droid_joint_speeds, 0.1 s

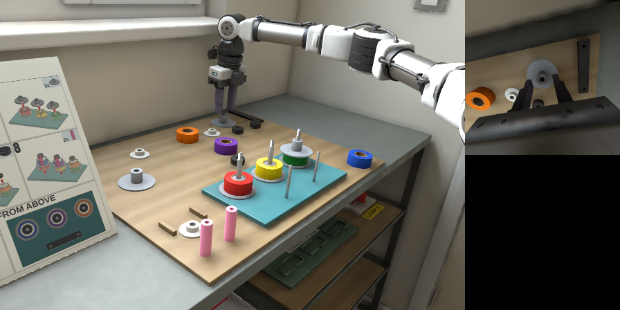R joints 38 95 -93 53 95 -87 14, 913 -133 57, 5 0 -100, 2 -100 0, 40. Torso joints 563. Base. Camera 185 676 404, 59 -70 -41, -74 -67 7

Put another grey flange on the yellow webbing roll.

[-0.01, -0.06, -0.01, 0.00, -0.04, 0.05, 0.01, 0.64, 0.000, 0.000, 0.000, 0.00]
